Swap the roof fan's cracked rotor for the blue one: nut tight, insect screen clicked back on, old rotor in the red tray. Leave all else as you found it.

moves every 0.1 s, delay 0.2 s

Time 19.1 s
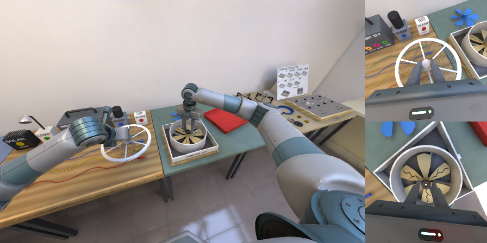C541 R511640381500600500586500450039e589583348 L431619351495578562600500509031e365597273

R500499498500563500500
R500499499500545500500
R500499499500524500500
hold
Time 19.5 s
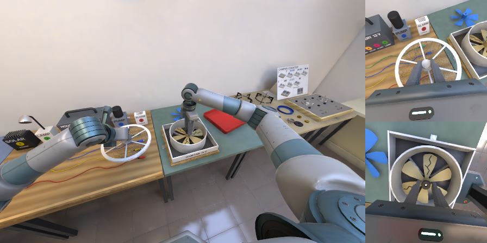C541 R511640381500600500525500403039e588587347 L431619351495578562600500509031e365597273

hold
hold
R500499499500500500461
hold
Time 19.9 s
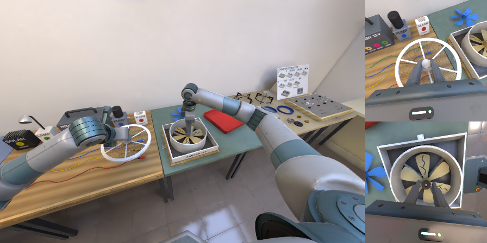C541 R511640381500600500504500400039e587588347 L431619351495578562600500509031e365597273

hold
hold
R500499499500496500500
R500499499500477500500
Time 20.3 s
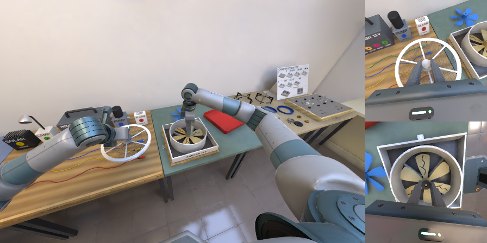C541 R511640381500600500504500400029e587588347 L431619351495578562600500509031e365597273

R500499499500454500500
R500499499500438500500
R500499498500431500500
R500499498501430500500
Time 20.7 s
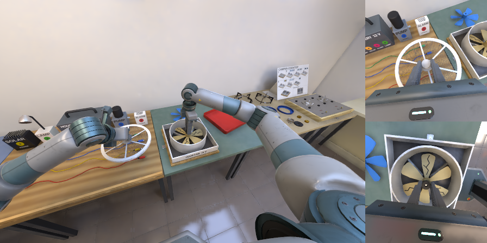C541 R511640381500600500535500406029e587587347 L431619351495578562600500509031e365597273

R500499498501429500500
R500499498501429500500
R500499498500429500500
R500499498500429500500
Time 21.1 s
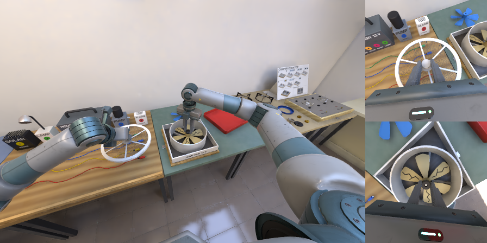C541 R511640381500600500593500463029e588583348 L431619351495578562600500509031e365597273

R501499498500429500500
R501499498500429500500
R501499498500429500500
R501499498500429500500
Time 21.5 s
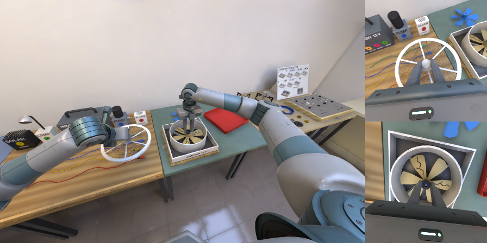C541 R511640381500600500590500544029e589581348 L431619351495578562600500509031e365597273

R501499498500429500500
R501499498500430500500
R501499498500430500500
R501499499500429500500e499490502
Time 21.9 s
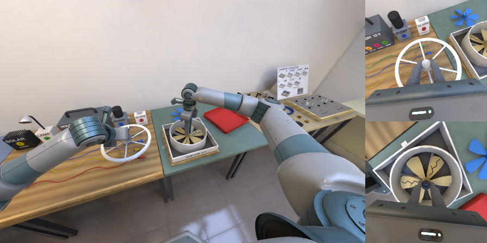C541 R511640381500600500527500596029e589578349 L431619351495578562600500509031e365597273

R501499499500429500500
R502499499501429500500
R502499499501429500500
R501499499501429500500
